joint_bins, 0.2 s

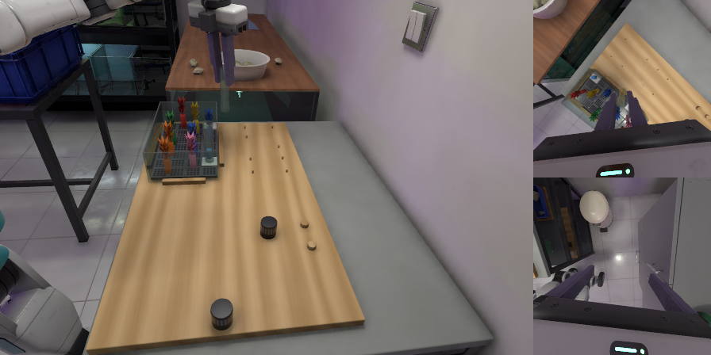R joints -32 126 30 88 121 -85 16, 460 -420 233, 0 0 -100, 0 -100 0, 128. L joints 108 84 -87 93 -95 108 -111, 394 552 222, 6 12 -99, 89 -46 0, 24. Torso joints 351. Base. Camera 542 -206 486, -3 81 -59, 100 8 6

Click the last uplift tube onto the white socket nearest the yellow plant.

128 128 128 128 128 128 128 255 129 144 134 118 120 133 100 1 128 128 128 128
